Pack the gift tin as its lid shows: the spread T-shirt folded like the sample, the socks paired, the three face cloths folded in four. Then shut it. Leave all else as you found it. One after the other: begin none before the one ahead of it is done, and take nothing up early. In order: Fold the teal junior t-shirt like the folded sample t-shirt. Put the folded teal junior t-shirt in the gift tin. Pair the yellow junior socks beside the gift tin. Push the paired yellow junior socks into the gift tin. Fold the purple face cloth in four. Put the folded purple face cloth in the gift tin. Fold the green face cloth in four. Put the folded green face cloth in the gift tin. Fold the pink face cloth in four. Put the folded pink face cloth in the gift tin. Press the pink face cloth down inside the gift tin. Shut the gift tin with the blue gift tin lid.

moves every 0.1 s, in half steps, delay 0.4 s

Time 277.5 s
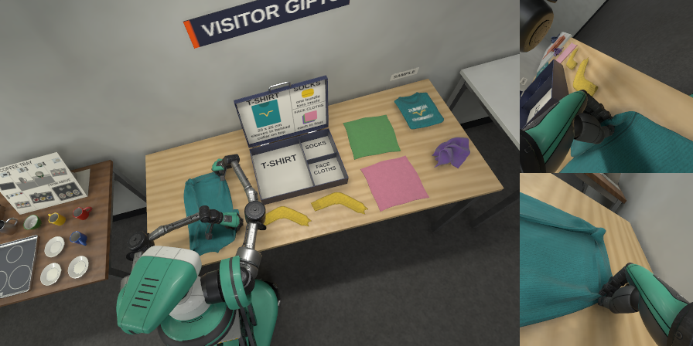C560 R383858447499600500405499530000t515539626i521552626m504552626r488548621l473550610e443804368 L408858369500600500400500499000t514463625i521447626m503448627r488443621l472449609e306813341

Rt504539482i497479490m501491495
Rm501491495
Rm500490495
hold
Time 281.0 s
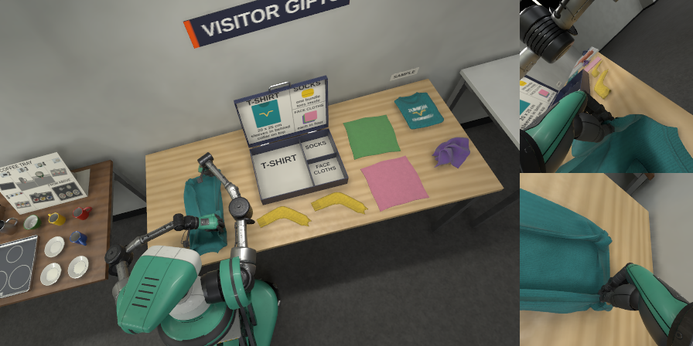C560 R371849445536593508410532531000t515545625i523552626m504549626r488547621l473549610e428794370 L390845365526596506405527486000t515462625i523448626m504450626r488453621l472451609e279817326

R487502497502500488500 L484504494499494492500
R485502496503500490500 L484506494499494492500
R488504495503500490500 L485506496502496491500
R488504495502500491500 L485504496502496491500
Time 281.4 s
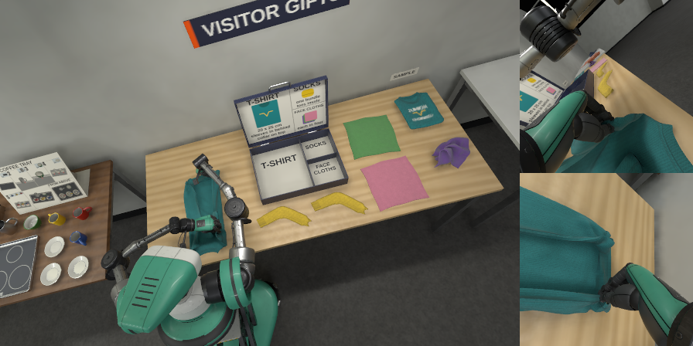C560 R369849444542590509413538532000t515545625i523552626m504549626r488547621l473549610e423794369 L387846364532594507407533482000t515462625i523448626m504450626r488453621l472451609e275819321

R488504495502500491500 L485504496499494492500
R488504498503500490500 L484506494498494490500
R488504498502500488500 L485508496499494492500
R490506497501500490500 L485510496498494493500
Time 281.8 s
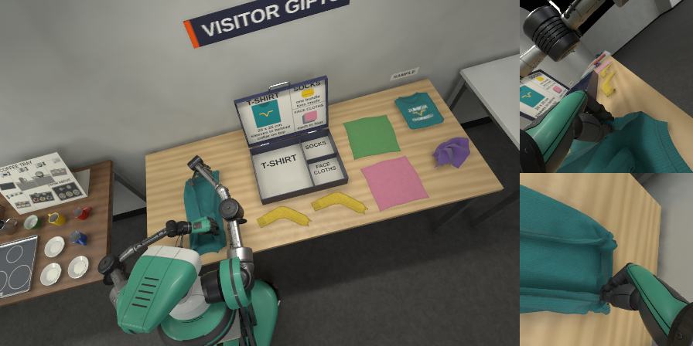C560 R367850443549587511416543532000t515545625i523552626m504549626r488547621l473549610e417793368 L384847363538592509410539479000t515462625i523448626m504450626r488453621l472451609e271821316

R490508497502500491500 L488510495498494493500
R491510498503500490500 L488512495499494492500
R491510498503500490500 L488512495499494492500
R490508497502500491500t505529485 L487512497498494493500
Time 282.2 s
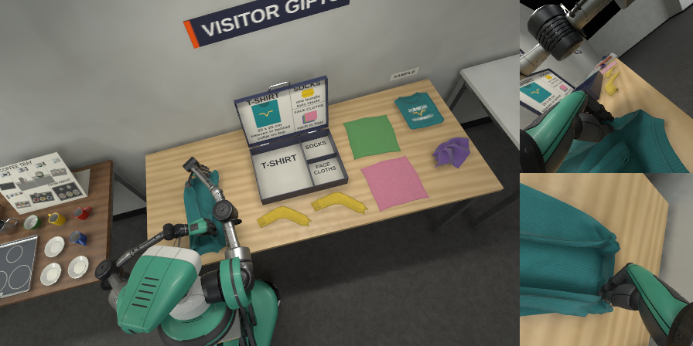C560 R365851443555583512419549533000t514549624i523551626m504547625r488547621l473549610e410794366 L381848362543590509414544474000t515462625i523448626m504450626r488453621l472451609e268822311

R491506498502500494500 L491510498498494493500
R496504499501500496500 L494508498
R498504499501500496500 L497504497500498497500
L498502499
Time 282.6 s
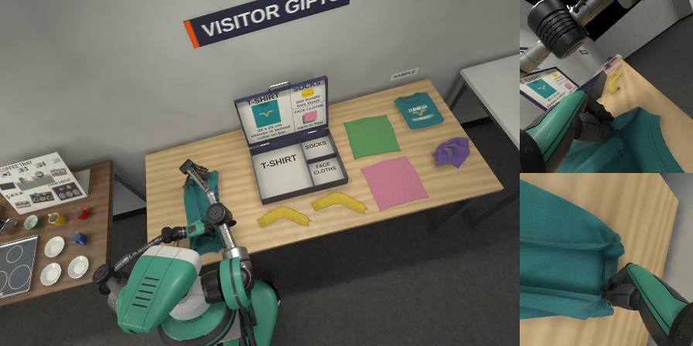C560 R363853442561578513423554534000t514549624i523552626m504547625r488547621l473549610e402796364 L379851361547587510418548470000t515462625i523448626m504450626r488453621l472451609e265824306

hold
hold
hold
hold
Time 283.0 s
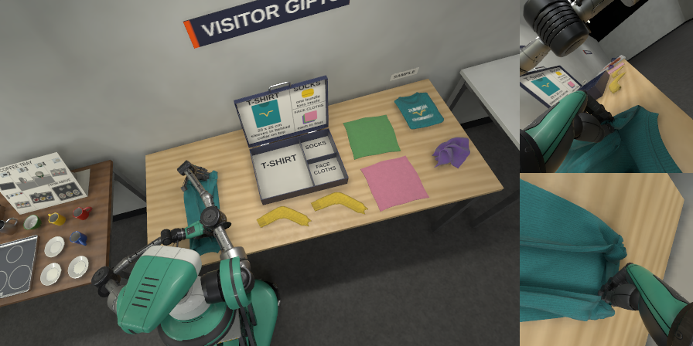C560 R362854442563577514424556534000t514550624i523552626m504547625r488547621l473549610e398797361 L378852361549586511420550468000t515462625i523448626m504450626r488453621l472451609e265825304

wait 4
R497500500502500501500e488500495
R494500501
R491500498500502503500e500500497 L498500499
R493500496500504503500e519498508 L498502499
R491500498502504504500e525496513 L500502500
R491498498502504507500e522496511 L500502500
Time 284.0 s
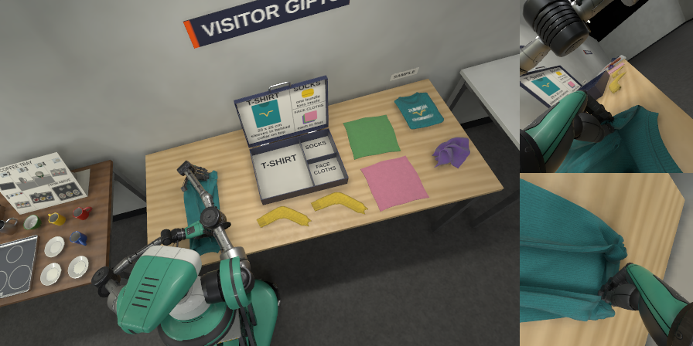C560 R362854442562577514424555534000t514550624i523552626m504547625r488547621l473549610e396797360 L378852361549586511419550468000t515462625i523448626m504450626r488453621l472451609e265824303

R490500494502504507500e519498511
R490500494e516498506 L498502499
R491502495502502504500e512498507
R491500498502502504500e509498505
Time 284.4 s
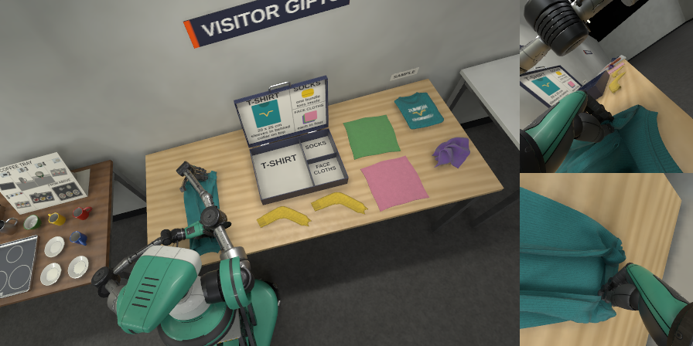C560 R360854442561578514424553537000t514549624i523552626m504547625r488547621l473549610e400796363 L378853361549586511419550468000t515462625i523448626m504450626r488453621l472451609e264825303

R494498498502502504500 L500500500
R497500497
L498500499
hold
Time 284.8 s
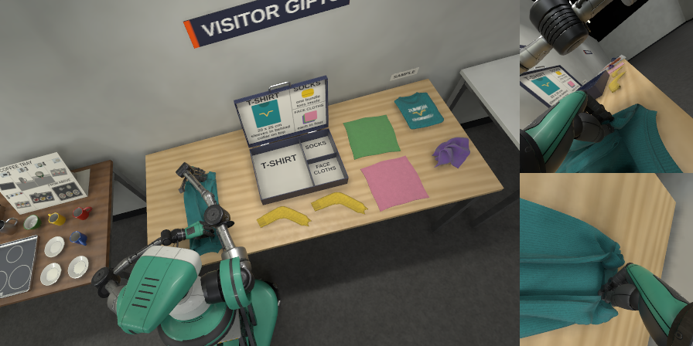C560 R358854441558580513422550539000t514549624i523552626m504547625r488547621l473549610e403796364 L377853361549586511419550468000t515462625i523448626m504450626r488453621l472451609e264825303

hold
hold
hold
hold
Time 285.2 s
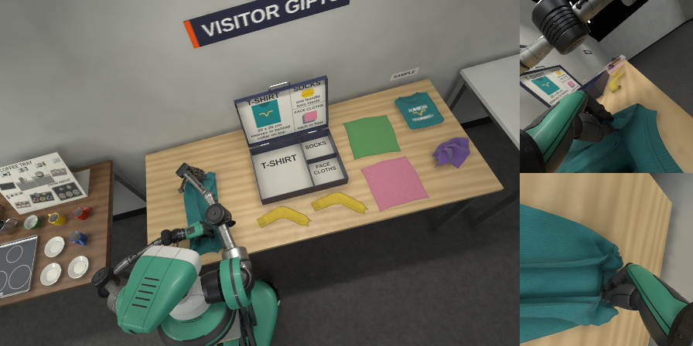C560 R357854441557581513422549539000t514550624i523551626m504547625r488547621l473549610e404796364 L377853361549586511419550468000t515462625i523448626m504450626r488453621l472451609e264825303

R498498499500502503500t505526486i495481491m501493496r500501500 L500500500499500502500t504467484i496519491m500510494r500499500
R497498497501502506500t503511494i497490495m500502499r499507501l498507501 L498498499t503480491i498506497m500501497r499493501l499494501
R498496499499502507500t501487501i498506499m500512500r500513501l498514501 L497498497500500503500t501503498i499492500m501489500r499482501l499483501
R498498499499502507500t501475502i498516500m499522503r499523502l500520500 L496498499499500504500t501515499i499484499m501484500r499480500l500479500
R498498499499502507500t502475502i499516500m500517501r500516500 L496498499499500504500t501519501i498484500m501483500r501485500
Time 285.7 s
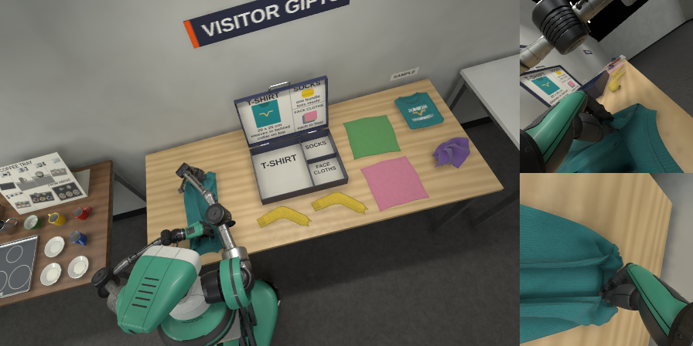C560 R357855440557581513422548540000t514550623i524551626m504548625r488547621l473549610e404796364 L377854361549587511419550468000t514461625i523448626m503450626r488453621l472451609e264825303

R498498499t503474501i498515499m500511500l501507499 Li499487499m501488500r501492499l501493499
R498498499501502506500t500491500i499506500l501504499 L498498499500500503500t500505501i500496500m501494500l501496499
R497498497499502507500t500497500i499502500 L497498497499500504500m500499500
R498498499499502507500t499502500i500499500 L497498497t500499500i500501500
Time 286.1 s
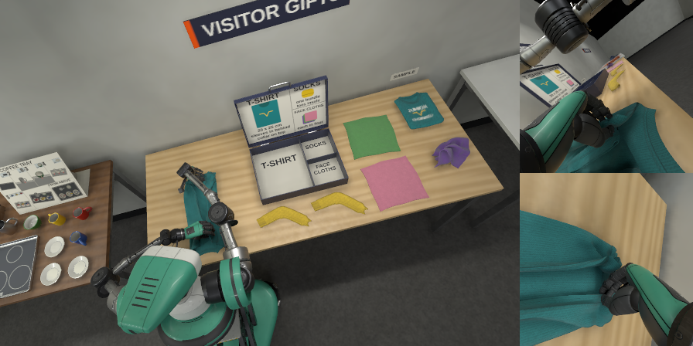C560 R356854440553584512420544541018t515532624i522564626m503567626r487568623l472568610e408795366 L376853361547588510418547468023t515472624i521434626m503435625r487432622l472431610e264824303

R498498499499500507500t500502500i500499500 L497498497500500503500
R498498499499500507500 L496498499500500503500
hold
R501498498500502503500 L498498499499500502500
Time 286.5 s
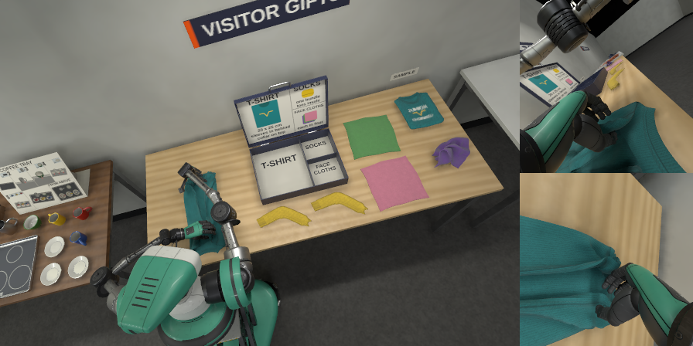C560 R356854440549586511419541541031t515523624i521570625m504569625r487569622l473572609e410795366 L375853360545589510417545467033t515477625i521429626m504430625r487429621l473427609e264823303

hold
R500498500 L500500500
hold
hold
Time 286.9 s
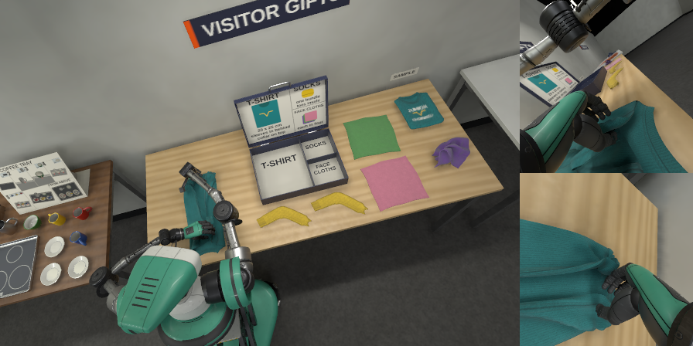C560 R355854439546588511418538542030t515524624i521569625m504569625r487569622l473572609e413795367 L375853360543590510416544467032t515477625i521430625m504430625r487429621l473427609e263823303

R498494499499502504500 L498492499499498504500
R498486496498502509500 L496486499498496506500
R498476496500504513500 L493480499497494510500
R497472495500506516500 L491476498494494513500e496472515
